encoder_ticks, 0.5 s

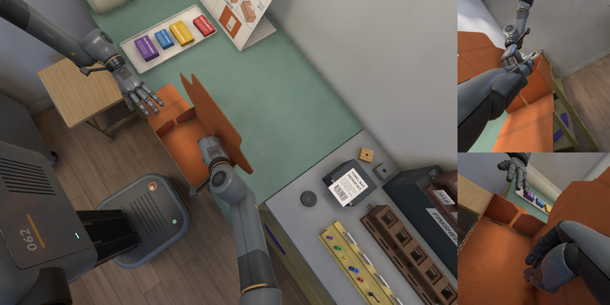R joints 63 61 -97 103 -54 12 119, 452 -14 854, 5 19 -98, 28 94 19, 4, tips 17 37 123, 24 57 124, 6 58 124, -14 59 121. L joints 57 89 -122 104 16 51 27, 356 259 824, 0 -48 -88, -20 86 -47, 28, tips 59 -103 74, 33 -143 96, 6 -153 102, -22 -145 97. Torso joints 682. Base. Camera 377 -180 1595, 18 16 -97, 82 -56 6
2769,2743,940,3222,1434,2186,3404,4,17,37,123,24,57,124,6,58,124,-14,59,121,2697,3061,665,3237,2226,2624,2356,28,59,-103,74,33,-143,96,6,-153,102,-22,-145,97,682,0,0,2048

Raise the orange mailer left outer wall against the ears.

2669,2663,974,3129,1444,2171,3319,6,17,36,123,24,58,124,6,57,125,-14,59,121,2697,3060,665,3235,2227,2625,2357,28,59,-103,74,33,-143,96,6,-153,101,-22,-144,97,682,0,0,2048
